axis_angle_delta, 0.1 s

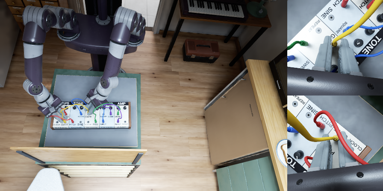R 580 -153 94, 32 40 -86, 78 -63 -1, 17. L 536 -28 97, 33 -44 -83, -80 -60 0, 16. Base. Camera 925 106 1111, -43 13 -89, 1 99 14

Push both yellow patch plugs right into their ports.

right position: -0.2 -0.3 0.8; rotation: -0.65 -0.70 0.28 0.1
left position: -0.3 0.4 0.7
base: 0.0 0.0 0.0
